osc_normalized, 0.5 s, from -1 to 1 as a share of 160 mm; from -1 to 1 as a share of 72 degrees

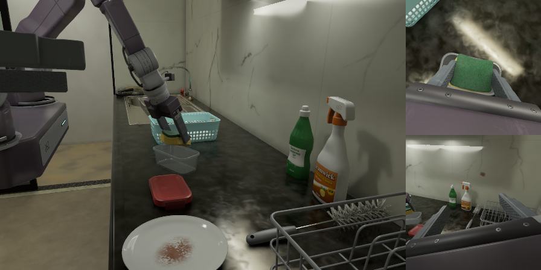R 247 -401 354, 96 27 -7, 28 -92 29, 110. L 477 136 110, 39 23 -89, 50 -86 0, 75. Camera 302 -736 377, 28 92 -29, 96 -28 2

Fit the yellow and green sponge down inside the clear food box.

[0.000, 0.000, 0.000, 0.000, 0.000, 0.000, -1.00, -0.002, 0.001, -0.255, 0.000, 0.000, 0.000, -0.34]
